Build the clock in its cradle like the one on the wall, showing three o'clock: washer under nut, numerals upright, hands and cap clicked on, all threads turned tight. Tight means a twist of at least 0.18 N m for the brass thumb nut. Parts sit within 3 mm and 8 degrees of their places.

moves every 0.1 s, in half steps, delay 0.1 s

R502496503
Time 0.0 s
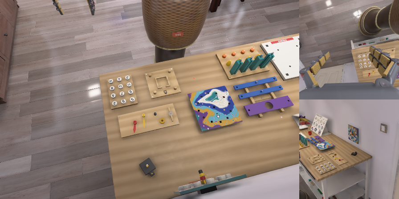C564 R409641435500600500600500505132e476496461

B499499502
B497497506
B495493513
B492489521
B489484528
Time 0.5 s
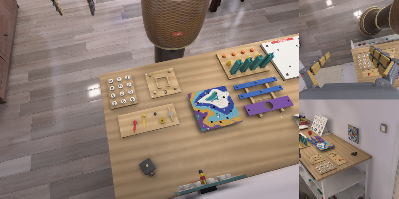C564 R409641434500600500600500507132e475496461

B486481535
B483477541
B481474548
B479471553
B477468558
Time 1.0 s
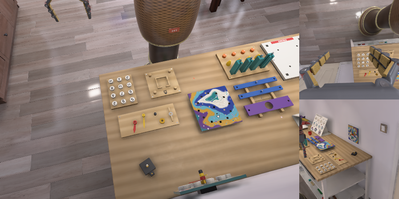C564 R406641425500600500598500521132e468496461

R503498501 B476466563
B474463567
B473461571
B472459573
B471458576
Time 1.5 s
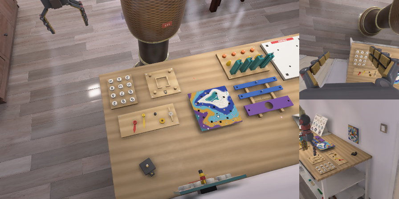C564 R404641410500600501591500542132e457496459

B470457577
B470456579
B471456579
B471456579
B471457577
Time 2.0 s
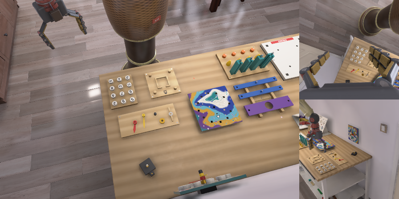C564 R407641392500600501576500565132e445496454

B471458575
B472459573
B473461570
B474463566
B476466562
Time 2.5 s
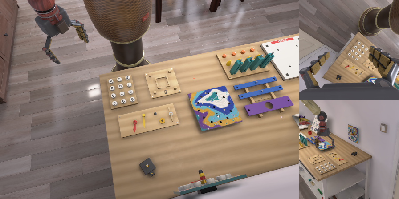C564 R414641376500600501557500582132e434496446

B478469557
B480472552
B482475546
B484478540
B486482534
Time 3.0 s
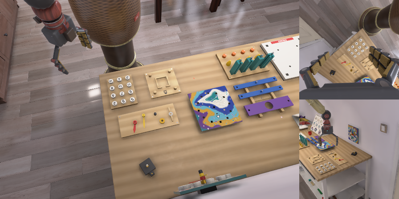C564 R421641366500600501541500591132e428496438

B489485527
B492489520
B495493512
hold
hold
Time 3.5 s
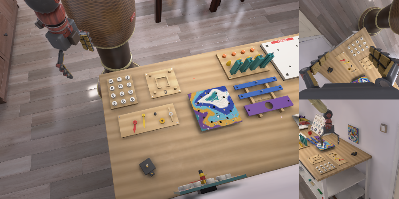C564 R424642363500600501534500594132e426496434

hold
R506504491499502498460
R515512476499506498460
R533528452500510496460
R551538431498514494500
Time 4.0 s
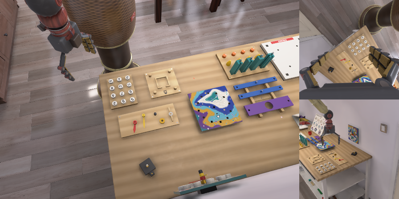C564 R426643360500600500537500593132e426497432

R567550416496518493500
R575552406493520493460
R578554404493520493460
R577554402492520491460
R575554402492520491500
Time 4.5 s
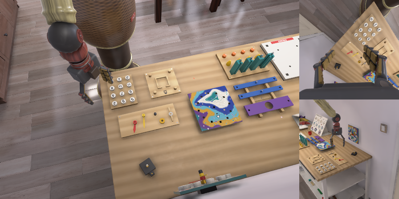C564 R444657337505600498551499586097e433511414

R575554402492520491500
R575554402492522491500
R577554402492522491500
R577554402492522491500
R576554401490520492500
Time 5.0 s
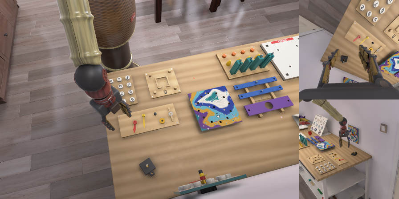C564 R463672312510599492566499575071e441532398

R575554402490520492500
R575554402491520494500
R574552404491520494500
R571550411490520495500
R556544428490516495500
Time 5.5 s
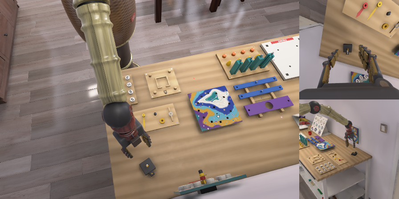C564 R482687287513598485578499563071e450560386

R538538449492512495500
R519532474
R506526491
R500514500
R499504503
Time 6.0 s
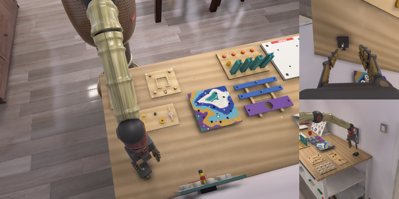C564 R489697277514597481582500557071e455582382

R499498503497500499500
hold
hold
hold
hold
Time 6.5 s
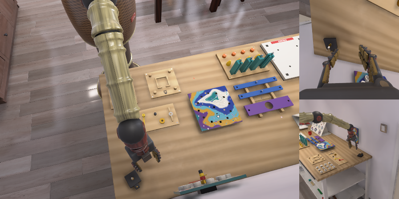C564 R489697277514597480582500557071e455583382

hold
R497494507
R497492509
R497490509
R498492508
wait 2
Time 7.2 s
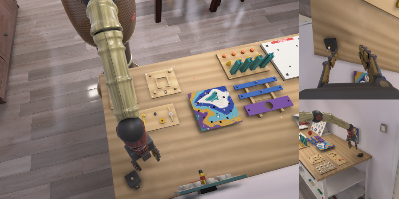C564 R488697278514597480582500557071e455581382

hold
R491494497
R481494489
R463494476500502500500
R452496467
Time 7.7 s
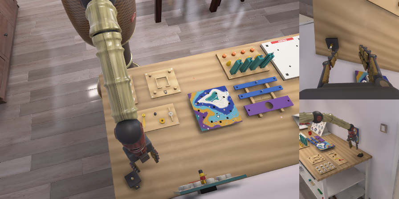C564 R486697276514597480582500557071e454582382

R451496465
R457496471
R468494480
R477494491497502499500e487612509
Re494576509
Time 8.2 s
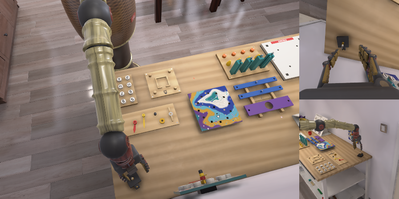C564 R477697266514597481583500556071e448600380

R496494512
hold
hold
R496494512
R488496503495500496500e495436489
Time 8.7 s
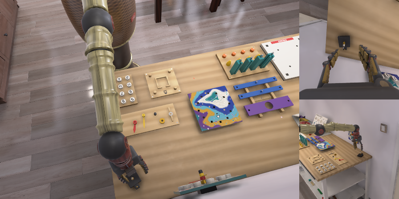C564 R476697265514597480583500556071e447610382

R478498502488500493500e488382477
R470506505485500491500
R468520506485502491500
R477536505491502494500
R489530502
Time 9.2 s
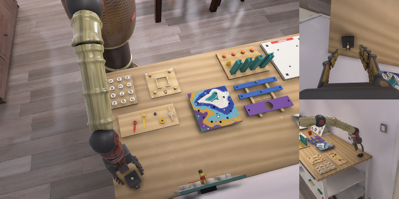C564 R471701265519594471584500555071e444588378

R499516503
R500504504
R499496506
hold
hold
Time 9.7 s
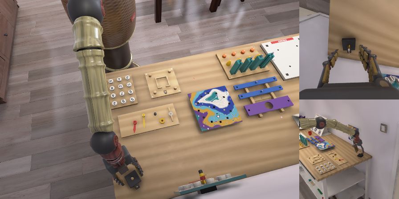C564 R471705264519593470583500555071e443593379

hold
R499504503
R501512502
R499528503
R499536506
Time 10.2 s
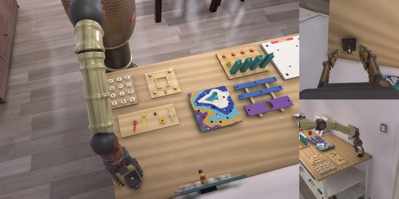C564 R471707263519594470584500555071e443597379

R497536507
R498520508497500499475
R498506511
hold
hold
